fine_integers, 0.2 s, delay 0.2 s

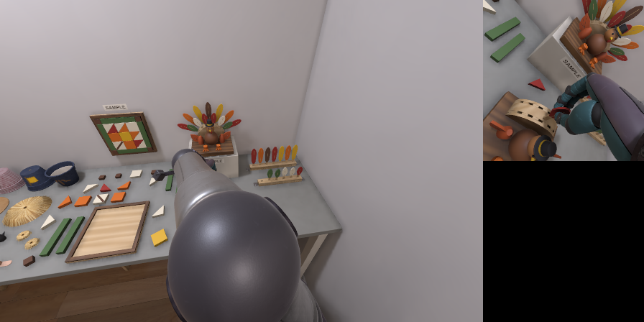R 509 93 179, 0 -20 -98, 99 -17 3, 0, tips 15 39 124, 24 54 125, 7 53 125, -10 42 56, -22 41 51. Base. Head -20 40. Camera 21 126 681, 72 -26 -64, -34 -94 0
50890,9293,17910,22811,19182,-1996,0,1536,3928,12385,2385,5353,12488,687,5314,12526,-1000,4224,5611,-2173,4149,5135,0,0,0,-3416,6972

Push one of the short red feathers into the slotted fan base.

50603,9640,17301,22821,19246,-2092,0,1715,5347,11811,2217,4747,12285,527,4561,12146,-1011,4247,5577,-2108,4062,5217,2,-2,0,-3388,6985
